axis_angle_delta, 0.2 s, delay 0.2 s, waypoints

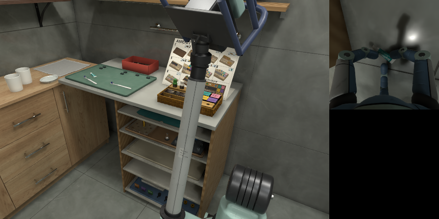R 337 83 12, 23 34 -91, -51 -76 -41, 29, tips 0 -22 133, 20 11 133, -20 11 132. Base. Camera -553 22 1390, 77 40 -50, 47 -88 2

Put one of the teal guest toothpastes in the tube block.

position: 0.2 0.1 0.0; rotation: 0.77 -0.64 0.00 2.1; gripper: 2.9; thumb: 0.0 0.0 0.0; index: -0.1 -0.1 -0.1; middle: 0.0 0.0 -0.1
base: 0.0 0.0 0.0
